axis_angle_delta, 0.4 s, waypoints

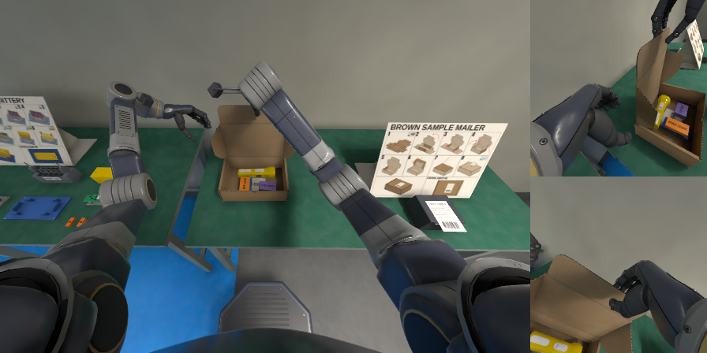R 639 25 320, 34 0 -94, 94 0 34, 16, tips 15 29 124, 21 61 126, 4 60 126, -13 61 122, -28 62 109. L 645 242 220, -18 -47 -86, -79 60 -16, 60, tips 15 -10 124, 21 -84 125, 4 -84 125, -12 -85 122, -27 -87 109. Base. Head 0 53. Camera 110 1 646, 60 0 -80, 0 -100 0

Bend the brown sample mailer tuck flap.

right position: -0.4 0.0 0.0; rotation: -0.24 0.97 0.03 0.1; gripper: 0.0; thumb: 0.0 0.8 0.0; index: 0.0 -1.0 0.0; middle: 0.0 -0.9 0.0; ring: 0.0 -0.9 0.0; little: 0.0 -0.9 0.0
left position: 0.0 0.1 0.0; rotation: -0.06 0.06 -1.00 0.1; gripper: 6.0; thumb: 0.0 0.0 0.0; index: 0.0 0.0 0.0; middle: 0.0 0.0 0.0; ring: 0.0 0.0 0.0
base: 0.0 0.0 0.0
head: -0.2 0.0
